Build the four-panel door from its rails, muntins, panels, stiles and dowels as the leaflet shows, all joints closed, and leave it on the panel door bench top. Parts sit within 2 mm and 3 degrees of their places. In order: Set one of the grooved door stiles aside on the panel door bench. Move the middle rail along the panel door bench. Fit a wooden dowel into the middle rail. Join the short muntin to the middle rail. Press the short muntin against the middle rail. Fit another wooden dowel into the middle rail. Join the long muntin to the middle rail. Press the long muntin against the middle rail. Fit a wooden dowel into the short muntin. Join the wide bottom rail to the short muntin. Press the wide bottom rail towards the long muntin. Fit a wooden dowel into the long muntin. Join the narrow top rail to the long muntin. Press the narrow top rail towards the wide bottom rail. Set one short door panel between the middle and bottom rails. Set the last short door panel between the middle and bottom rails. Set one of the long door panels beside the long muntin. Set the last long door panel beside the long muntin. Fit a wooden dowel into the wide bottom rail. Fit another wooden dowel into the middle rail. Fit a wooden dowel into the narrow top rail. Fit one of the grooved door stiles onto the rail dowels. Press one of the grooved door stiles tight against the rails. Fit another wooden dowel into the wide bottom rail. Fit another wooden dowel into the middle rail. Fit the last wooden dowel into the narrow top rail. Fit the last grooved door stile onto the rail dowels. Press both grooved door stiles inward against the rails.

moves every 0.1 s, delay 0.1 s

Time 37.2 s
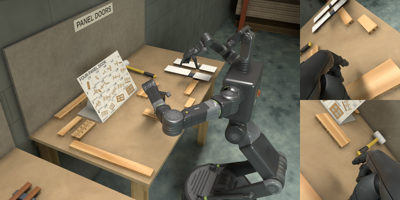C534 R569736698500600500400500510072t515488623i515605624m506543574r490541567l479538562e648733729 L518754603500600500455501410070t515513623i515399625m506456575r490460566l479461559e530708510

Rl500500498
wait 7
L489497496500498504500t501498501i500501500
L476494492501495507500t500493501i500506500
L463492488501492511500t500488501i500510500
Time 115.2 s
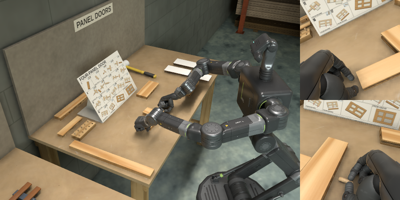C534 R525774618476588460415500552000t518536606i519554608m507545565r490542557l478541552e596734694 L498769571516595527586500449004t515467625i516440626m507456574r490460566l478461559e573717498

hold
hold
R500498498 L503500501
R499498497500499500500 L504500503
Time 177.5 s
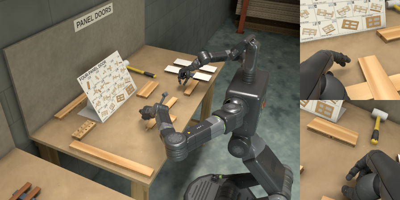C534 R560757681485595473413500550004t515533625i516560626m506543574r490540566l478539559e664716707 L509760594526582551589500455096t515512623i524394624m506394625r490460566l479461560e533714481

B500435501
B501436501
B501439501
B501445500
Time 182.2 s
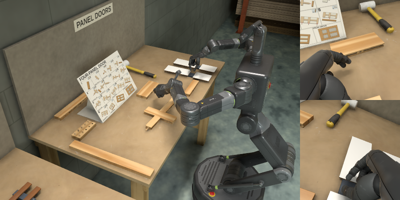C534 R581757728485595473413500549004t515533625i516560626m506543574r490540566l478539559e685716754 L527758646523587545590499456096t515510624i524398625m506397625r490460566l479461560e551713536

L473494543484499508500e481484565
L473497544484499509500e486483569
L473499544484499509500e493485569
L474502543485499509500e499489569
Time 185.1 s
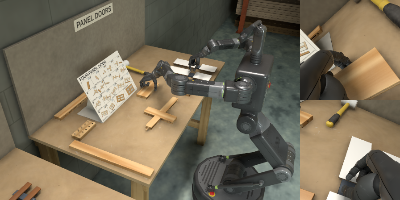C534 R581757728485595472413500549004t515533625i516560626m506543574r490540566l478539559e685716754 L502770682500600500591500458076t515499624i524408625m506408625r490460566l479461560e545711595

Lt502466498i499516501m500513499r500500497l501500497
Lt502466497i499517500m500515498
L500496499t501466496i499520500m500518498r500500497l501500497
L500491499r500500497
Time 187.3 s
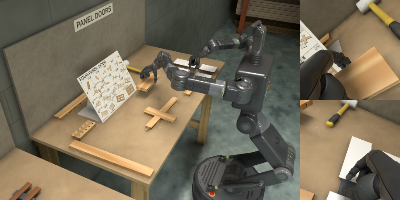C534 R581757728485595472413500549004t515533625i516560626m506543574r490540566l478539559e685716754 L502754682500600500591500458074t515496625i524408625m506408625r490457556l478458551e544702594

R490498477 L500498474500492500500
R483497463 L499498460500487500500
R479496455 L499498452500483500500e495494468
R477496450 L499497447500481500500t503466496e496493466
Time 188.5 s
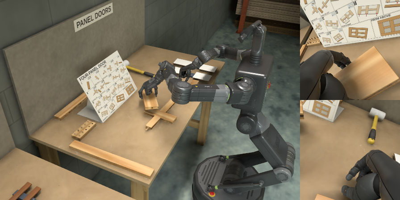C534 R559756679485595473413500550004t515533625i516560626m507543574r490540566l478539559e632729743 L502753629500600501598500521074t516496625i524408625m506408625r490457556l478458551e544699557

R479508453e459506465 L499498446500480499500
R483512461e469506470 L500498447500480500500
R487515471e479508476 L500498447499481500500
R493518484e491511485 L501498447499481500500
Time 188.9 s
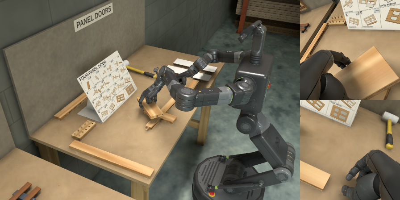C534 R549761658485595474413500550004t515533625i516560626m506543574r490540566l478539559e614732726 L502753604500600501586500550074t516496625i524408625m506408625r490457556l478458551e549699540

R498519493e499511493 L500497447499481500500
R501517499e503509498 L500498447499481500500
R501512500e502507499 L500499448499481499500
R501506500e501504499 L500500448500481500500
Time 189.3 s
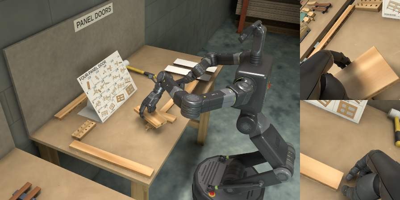C534 R548768655485595473413500550004t515533625i516560626m506543574r490540566l478539559e614736725 L502753582500600500570500571074t516496625i524408625m506408625r490457556l478458551e556701528

R502502500e500502499 L500502452500482500500
L501506462499486500500
L501511475499491500500
L501513488499495500500
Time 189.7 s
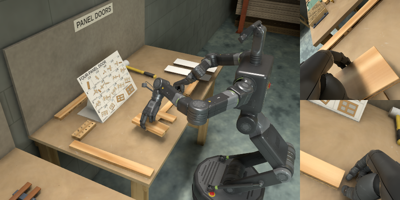C534 R548769655485595473413500550004t515533625i516560626m506543574r490540566l478539559e614737725 L502756564500600500552500585074t516496625i524408625m506408625r490457556l478458551e561703521

L501512496
L501507500
hold
hold
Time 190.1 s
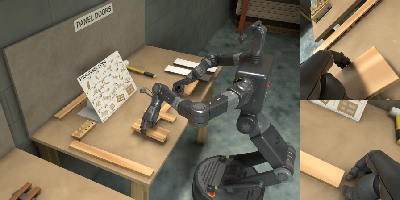C534 R548769655485595473413500550004t515533625i516560626m506543574r490540566l478539559e614737725 L501760562500600500549500587074t516496625i524408625m506408625r490457556l478458551e561704521

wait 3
R501499501500501500500 L502498502
L502498503
Lt501466496
R502498501
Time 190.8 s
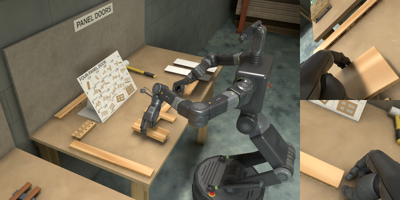C534 R548769655485595474414500551004t515533625i516560626m506543574r490540566l478539559e614737725 L502760563500600500550500587074t516496625i524408625m506408625r490457556l478458551e560704521

hold
hold
R500500500 L494499500
R499502498500499501500 L486500499
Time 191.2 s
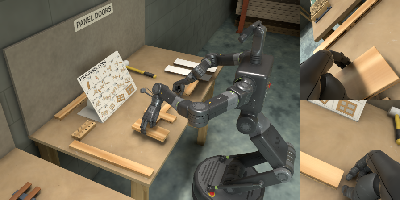C534 R548769655485595473414500551004t515533625i516560626m507543574r490540566l478539559e614737725 L502760563500600500550500587074t516496625i524408625m506408625r490457556l478458551e560704521

R499502497 L477502499
R500501498 L474504499
L478508501501501501500
R501499500 L486511501
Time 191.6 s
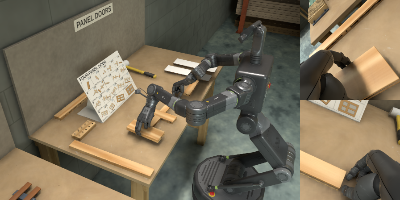C534 R547770654484595473413500550004t515533625i516560626m506543574r490540566l478539559e614737724 L492763562501600500550500587074t516496625i524408625m506408625r490457556l478458551e557705526

L494513501
L499512501e498501503
L502510502
L502505502
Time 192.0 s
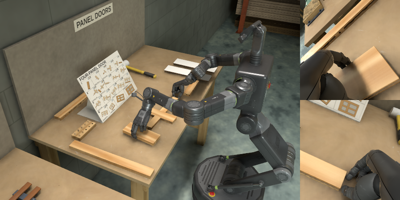C534 R547770654484595473413500550004t515533625i516560626m506543574r490540566l478539559e614737724 L489768562500600500550500586074t516496625i524408625m506408625r490457556l478458551e556706527

L502502502
hold
L502499502
L503498503
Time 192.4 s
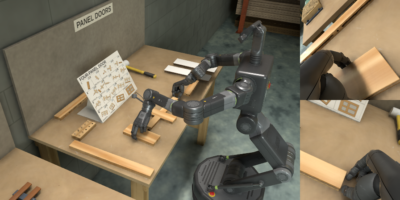C534 R547770654484595473413500550004t515533625i516560626m506543574r490540566l478539559e614737724 L489770563500600500550500586074t516496625i524408625m506408625r490457556l478458551e555706528

L504498505
L504498505
L504498505
L504498504
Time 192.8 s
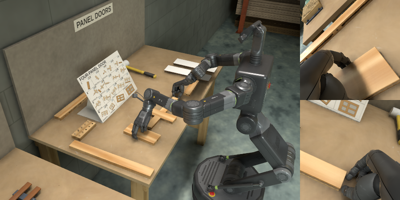C534 R547770654484595473413500550004t515533625i516560626m506543574r490540566l478539559e614737724 L490770564500600500550500586074t516496625i524408625m506408625r490457556l478458551e555706528

hold
hold
L502498501
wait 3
Rt501500500 L503498503
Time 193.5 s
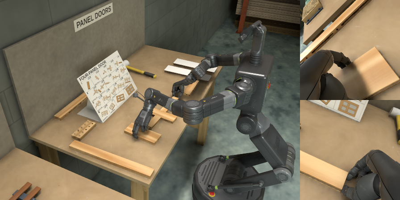C534 R547770654484595473413500550004t514533625i515560626m507543574r490540566l478539559e614737724 L491770565500600500550500586074t516496625i524408625m506408625r490457556l478458551e555706529

L505498506
Rt501500499 L506498508
Ri500500499 L505498508
L503498504
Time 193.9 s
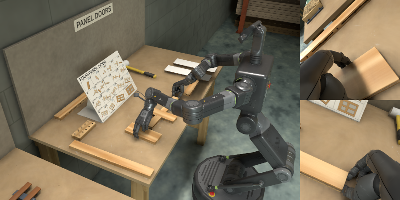C534 R547770655484595474413500550004t514533624i515560625m507544574r490540566l478539559e614737724 L492770567499600500550501587073t515495625i524407625m507407625r490457556l478458551e555706529

L500498500t501476498i498516500m500514499
Rt501502500i500497500 Lt500492500i499505500m500505500
Rt501507498i501493498m500500498r500501498l501500499 Lt500501500i500499500m500499500
Rt502512497i502488496m500500497r500500497l501500497 Lt500501500i501499500
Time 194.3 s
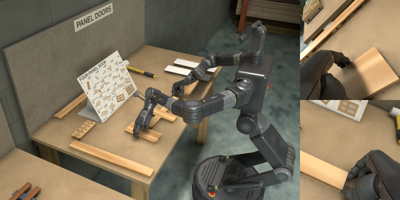C534 R547770654484595474413500550003t515534624i516560625m507544574r490540566l478539559e614737724 L491770566500600500550500586075t515496625i524407625m506406625r490457556l478458551e555706529

Ri502489496m500500497 Lt500501500i500499500m500498500
Rt501505499i501494499m500500497r500500497 Lt500502500i500499500m500498500
Rt500501500i500498500m500500497r500500497l501500498 Lt500507500i500495500m500495500r500501501l500501501
Rt500500501i500499500m500500497l501501498 Lt500510500i499495501m500492500r500501502
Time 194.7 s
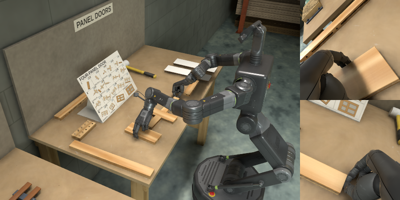C534 R547770654484595473413500550000t515541622i517553624m507544570r490540562l479539556e614737724 L491770567500600500550500586083t515500625i525402625m507402625r490457556l478459551e555706529

R501499500t500499500i500502500m500500497r500500497l500500498 Lm500494500r500502506l501502505
Rt500498501i499503501m500500497r500501498l500501498 Li499499500m500499500r500501504l501501504
Rt500497501i499504501m500500499l500501499 L502497501t500506498r500503504
Rt500496501m500500501r499501501l500500501 L502491501t499507498r500502503l501501503
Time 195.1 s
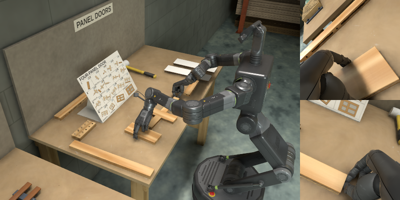C534 R547770654484595473413500550000t515539623i516555624m507544566r491541559l479540554e614737724 L491770566500600500550500586090t516504625i523401626m507398625r490460561l479460555e555706529

Ri499503501m500500503r499500502l500499502 L502484501t499508498m500501500r500501503
Rt500497500i499503501m500500503r500500503l500499503 L501475502500500500500t499508498i501496498l500501503
Rm500500503r500500503 L502470502t499508498i501495498r500499501
Rm500500503l500500502 L502470502t499509498i501495498r500499501
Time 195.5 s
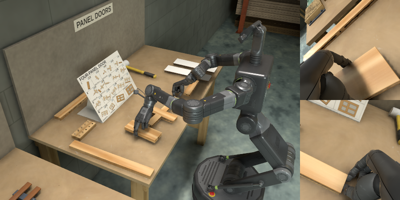C534 R547770654484595473413500550000t515536624i516557625m507544569r490540562l479540556e614737724 L491764566499600500550500587091t515506625i523402627m507398625r490461564l479461558e555705528

Ri500501500r500500502 L501477500t500502500i500496499r500499501l500499501e502491498
Rt500498501i500502500m499499503r500500502l501499502 L501487499t500497501i500497499r500500501
Rm499500502r500500502l500500502 Lt501495501i500498499
Rm500500502r500500502l500500502 Lt500497501
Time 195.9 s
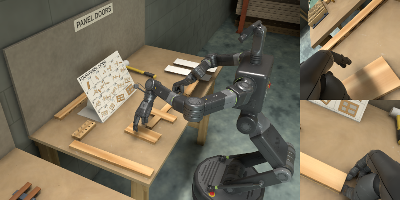C534 R547770654484595473413500550003t515533624i516559625m506543573r490540565l479539559e614737724 L491756566500600500550500586096t515509624i524399626m507398625r490460566l478461559e555702528

Rl500500501
hold
Lm500501500
Lt500501500i497499500m499515499
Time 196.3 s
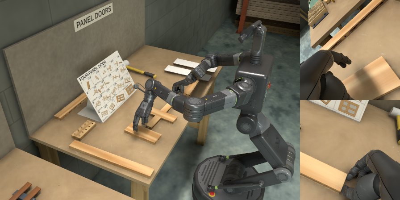C534 R547770654484595473413500550004t515533625i516560625m507543574r490540566l478539560e614737724 L491756566500600500550500586094t515508624i524399625m507398625r490460566l478461560e555702528

Lt500503499i494497499m498543484
Lt500504499i493496499m499553461
Li494497499m501538454
Lm501516466
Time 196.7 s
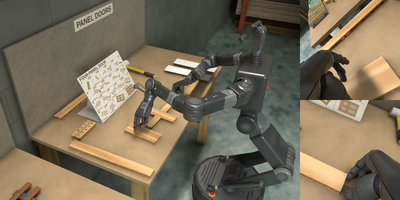C534 R547770654484595473413500550004t515533625i516560625m507543574r490540566l478539560e614737724 L491756566500600500550500586074t515511623i517395624m505449599r490460566l478461560e555702528

hold
Lm500501495
hold
hold
hold
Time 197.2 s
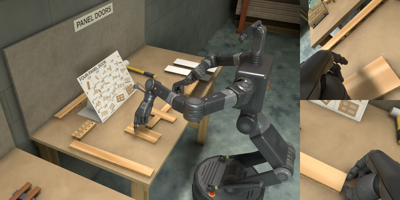C534 R547770654484595473413500550004t515533625i516560625m507543574r490540566l478539560e614737724 L491756566500600500550500586072t515512623i515394624m506456574r490460566l478461560e555702528

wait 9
L501499499501504500500t500493501i500509502
L500499497502509500500t500487501i500515502
L500500495503514501500t500485501i500516501
L500500494504517502500t500488500i500512500
L500501494504519502500t500488500i500511500
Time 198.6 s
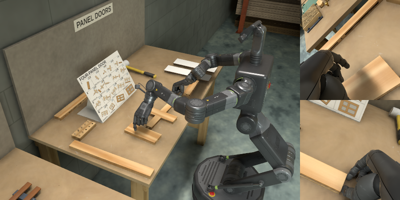C534 R547770654484595473413500550004t515533625i516560625m507543574r490540566l478539560e614737724 L491757565500600503562498579050t515498624i515411625m506456574r490460566l479461560e560703522

L500501493504520501500t500487500i500512500
L499501493504520501500t500487500i500512500
L499500493505520501500t500489500i500512500
L499500494505520501500t500491500i500505500
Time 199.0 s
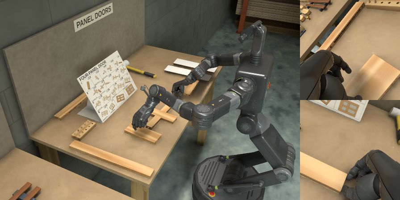C534 R547770654484595473413500550004t515533625i516560625m507543574r490540566l478539560e614737724 L490758562500600509581495558028t515483624i515425625m506456574r490460566l479461560e567705514

L500500494505520502500t500501500
L499500493504520502500t501495499i501509498m500500499l500500499
L499500493504520501500t500499500i500503500m501500500l501500500
L499499493505520501500t500495499i500504499
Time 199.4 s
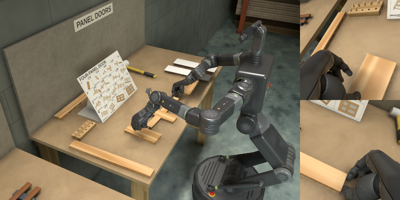C534 R547770654484595473413500550004t515533625i516560625m507543574r490540566l478539560e614737724 L490758560502599515594493532018t515478624i516432625m506457574r490460566l478461559e574706508

L499498493505520502500t501487498i501510498m500500498r500499498l500500498
L499498493505519502500t500499500i500501500m499500500r500499500l500501500
L499499493504519501500t500495499i500504499m499500499r500500499l500500499
L499499493504520501500t499506501i499492501m500500502r500500502l500500501
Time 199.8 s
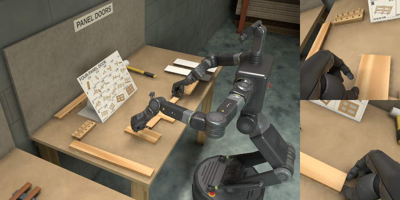C534 R547770654484595473413500550004t515533625i516560625m507543574r490540566l478539560e614737724 L489758557504598520599494508007t516469623i516439624m506457573r490460565l479461558e577707506

L499500493504520502500i499494501l500500501
L499501494504520502500
L499502494504520501500
L498503494504520501500
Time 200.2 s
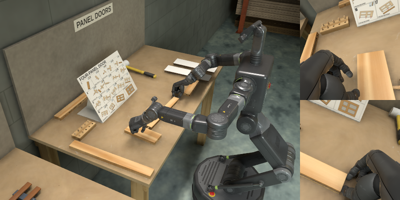C534 R547770654484595473413500550004t515533625i516560625m507543574r490540566l478539560e614737724 L488759555509597524598496480016t515475624i515431625m506457574r490460566l479461559e579707505

L499504494504519501500
L499504496504516501500
L500502497503512501500
L501500498501507501500
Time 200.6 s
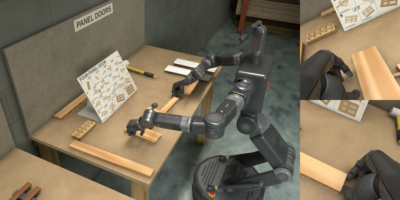C534 R547770654484595473413500550004t515533625i516560625m507543574r490540566l478539560e614737724 L487761552515595526589499455017t515475624i515431625m506457574r490460566l479461560e576708507

L501499500
hold
hold
hold
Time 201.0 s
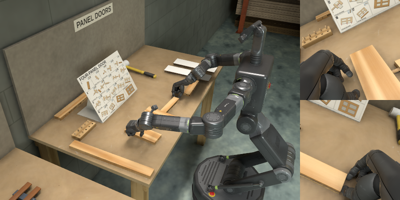C534 R547770654484595473413500550004t515533625i516560625m507543574r490540566l478539560e614737724 L487761552515595526586500450017t515475624i515431625m506457574r490460566l479461560e575708507

R503499501 L502504500
R505499502499501500500 L502509500500501500500
R506499502499502500500 L502515500e496499502
R506499502 L501516501501501500500
L500514500
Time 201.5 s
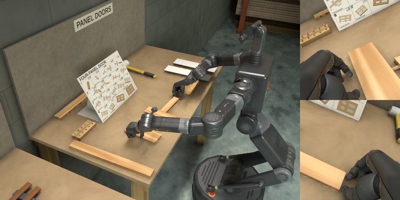C534 R549770655484595473414500551004t515533625i516560625m507543574r490540566l478539560e615737725 L487766552516595526586500449017t515475624i515431625m506457574r490460566l479461560e574708508

R502500500 L501511500
R499499497 L503504504
R497499495 L505500507
R496500493 L507499509
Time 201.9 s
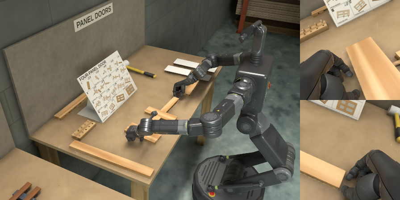C534 R549770654484595473414500551004t515533625i516560625m507543574r490540566l478539560e615738724 L488770552516595527586500448017t515475624i515431625m506457574r490460566l479461560e573709509

R496500491 L507499509
R495500490t501501500 L508500511
R494501487 L508500513
R493501485t502500500 L509501516t503501501
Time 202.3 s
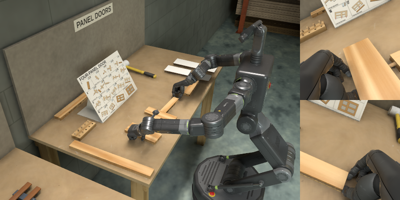C534 R547770652484595474415500552004t514533624i515561625m507543574r490540566l478539560e612738721 L489770554515595527586501450017t513475624i514430625m506457574r490460566l479461560e575709507

R493502483 L510501518t504502501
R492502482t503500500 L511501521
R492502480i500499501 L512502522t505503501
Rt504500500e491500489 L511502522t506503501i502503500
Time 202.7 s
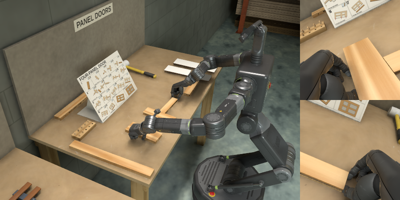C534 R545770651484596476416500554004t513534624i515561625m507544574r490540566l478539560e610738718 L490770555513596526588501452016t512474624i514428625m506457574r490460566l479461560e576709506

R494502481i500499501 Lt507504501
R499500501500500500500t505499500 L499500501500501500500t509505501i503506500
Lt510506501
Rt506498501i501497499 L500500502500501500500i502505500
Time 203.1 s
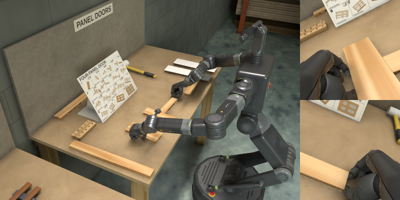C534 R545770651484596478417499556004t514534624i515561626m507543574r490540566l478539560e609737718 L490770554512596525588501453017t514475624i516431626m506457574r490460566l479461560e577709506

Ri500499499 L504499504i499500500
hold
R502499499t506495500i500505499 L502499502501501499500
R505498500498498501500t506491500i500509499 L500497500501503498500i499499500
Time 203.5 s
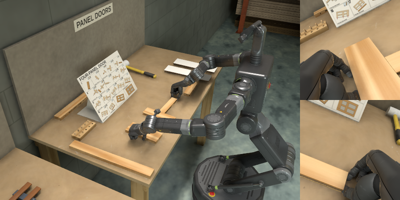C534 R545770651484596477417499555003t514533624i516560626m507544574r490540566l478539560e609737718 L490770555512596525588501453018t515477624i516432625m506457574r490460566l479461560e577709506

R507495501497497501500t506490500i500509499 L498493499502504498500i499498500
R509489503497496502500t505492500i500505500 L497487497502504498500t505501501
R508482504497497501500t503495500i499501501 L497480496t504499500i500499500
R507477505 L498476496500501499500t501498500
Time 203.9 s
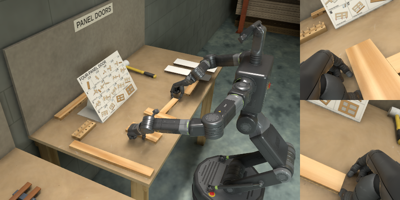C534 R547768652484595474415500552017t518524624i516568624m507544574r490540566l478539560e612737721 L489768554516595527586500449020t519479625i515431625m506457574r490460566l479461560e575709507

R504475504t496502500i499499500 L498476496t496498500
R503478503t496504500 L499479498t495498500
R502485502t496504500i500499500 L500486499
R502493501 L501492500t498499499
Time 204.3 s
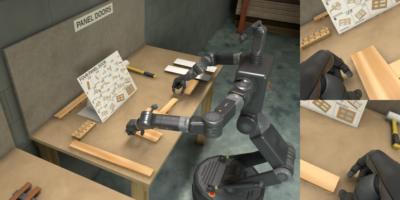C534 R548759653484595472414501551017t517524624i515568625m507543574r490540566l478539560e612733723 L488760552517595526585499448018t517477625i515431626m506457575r490460566l479461560e574708508

R502497501
hold
hold
hold
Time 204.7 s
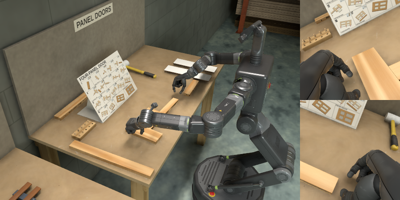C534 R549758653484595472414501551015t515526624i515568625m507543574r490540566l478539560e611732723 L488758552517595527585499448017t516476624i515431626m506457575r490460566l479461560e574708508

Rt500497501i500504501
Rt499486502i499516502
Rt500474501i500525501
Rt501471499i501531497 L501498500
Rt501475497i501523496
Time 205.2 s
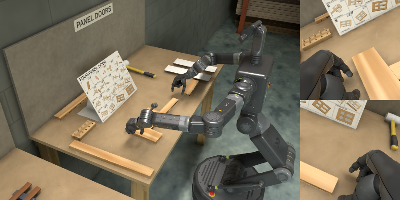C534 R549758653484595472414501551050t515503626i515593627m507543574r490540566l478539560e611733723 L488758552517595526585499448017t516476624i515431626m506457575r490460566l479461560e574708508

Rt500485497
hold
hold
hold
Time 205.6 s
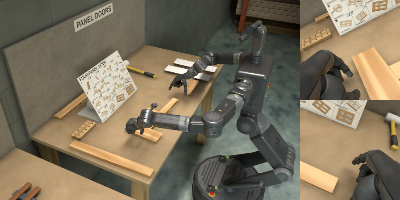C534 R549758653484595472414501551072t515488623i515606624m507543574r490540566l478539560e611733723 L487758552517595526585499448017t516476624i515431626m506457575r490460566l479461560e574708508

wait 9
L509494509500501501500
R501499500500500501500 L519489519499502502500
L528484530497503502500
L534481536497504503500
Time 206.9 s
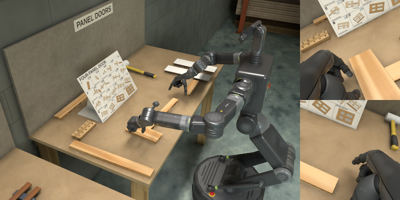C534 R548758653484595472414500551072t515488623i515606624m507543574r490540566l478539560e611733723 L491756555516595526585500447017t516476624i515431626m506457575r490460566l479461560e577708506

L538478541496504503500
L539478541496504503500
L539478541496504503500
L539479541497504503500
